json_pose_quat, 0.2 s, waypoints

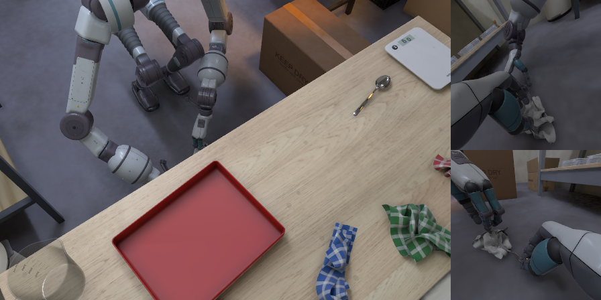R 582 -152 30, -45 30 -84, 54 84 1, 0, tips 21 48 153, 28 66 154, 7 68 154. L 485 -35 100, 0 0 -100, -70 71 0, 32, tips 21 -32 153, 30 -84 154, 6 -84 154. Base. Camera 1401 -523 1790, -41 29 -87, 58 82 0
{"right": {"position": [0.582, -0.152, 0.030], "rotation": [0.266, -0.270, -0.921, -0.082], "gripper": 0.000, "thumb": [0.021, 0.048, 0.153], "index": [0.028, 0.066, 0.154], "middle": [0.007, 0.068, 0.154]}, "left": {"position": [0.485, -0.035, 0.100], "rotation": [0.000, 0.378, -0.926, -0.002], "gripper": 0.032, "thumb": [0.021, -0.032, 0.153], "index": [0.030, -0.084, 0.154], "middle": [0.006, -0.084, 0.154]}, "base": [0.000, 0.000, 0.000]}

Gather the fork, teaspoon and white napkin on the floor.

{"right": {"position": [0.582, -0.152, 0.031], "thumb": [0.022, 0.080, 0.138], "index": [0.029, 0.047, 0.145], "middle": [0.007, 0.057, 0.148]}, "left": {"position": [0.490, -0.034, 0.098], "gripper": 0.033, "thumb": [0.021, -0.031, 0.153], "middle": [0.006, -0.085, 0.154]}}
